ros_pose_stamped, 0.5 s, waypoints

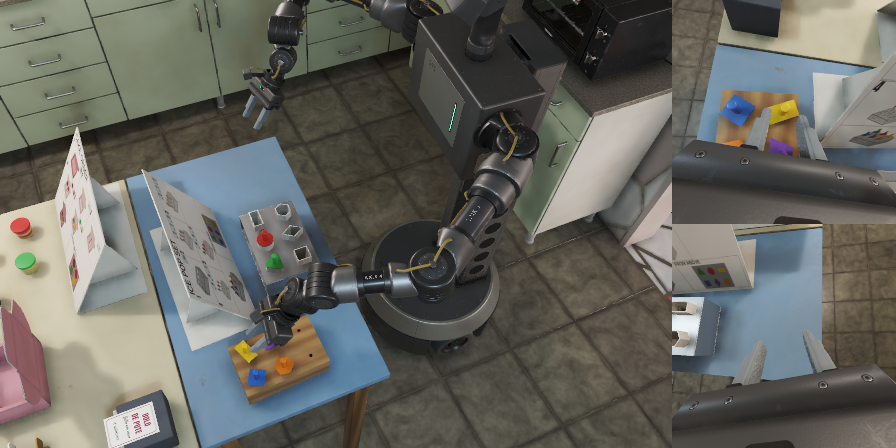R 579 -292 186, 56 17 -81, 28 -96 0, 52. L 768 369 122, 61 -5 -79, -8 -100 0, 35. Camera 819 1014 1501, -21 -53 -82, -94 35 2
right_pose: {position: {x: 0.5785, y: -0.2919, z: 0.1861}, orientation: {x: -0.942, y: -0.134, z: -0.304, w: 0.044}}
right_gripper: {position: 0.0517}
left_pose: {position: {x: 0.7681, y: 0.3687, z: 0.1216}, orientation: {x: 0.945, y: -0.036, z: 0.325, w: 0.013}}
left_gripper: {position: 0.0354}

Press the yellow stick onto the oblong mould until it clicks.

right_pose: {position: {x: 0.5793, y: -0.2922, z: 0.1856}, orientation: {x: -0.942, y: -0.134, z: -0.304, w: 0.045}}
left_pose: {position: {x: 0.7919, y: 0.3661, z: 0.0917}, orientation: {x: 0.945, y: -0.035, z: 0.326, w: 0.012}}
